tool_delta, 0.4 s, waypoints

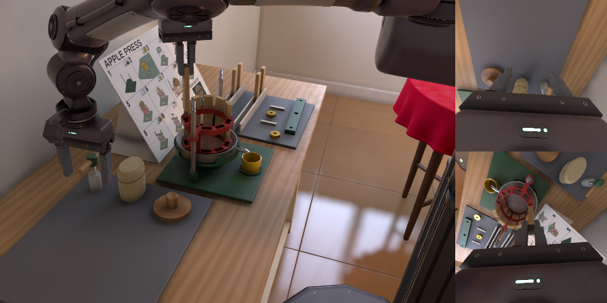R -78 387 932, 1 100 0, -95 1 -32, 11. L -251 510 682, 0 100 0, -97 0 24, 74. Base. Camera 663, 3 55 84, 100 -5 0

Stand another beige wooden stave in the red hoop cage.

R499499558500500500496 L499500500500500500500 B500500500
